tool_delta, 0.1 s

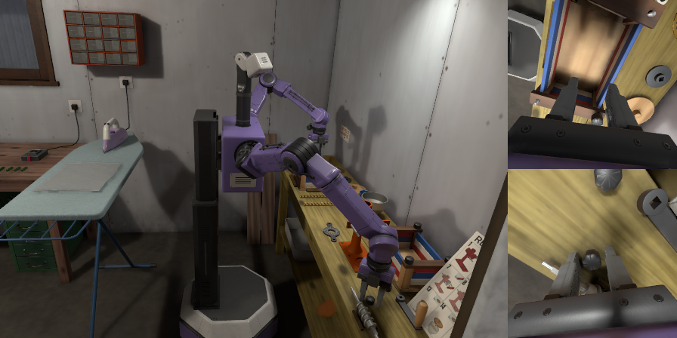R 387 743 806, 0 100 0, 85 0 -53, 38. L 359 599 1706, 0 100 0, 97 0 25, 42. Base. Camera 760, 1 38 93, 100 -4 0

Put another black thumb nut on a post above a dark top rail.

R500500500500500500462 L500500500
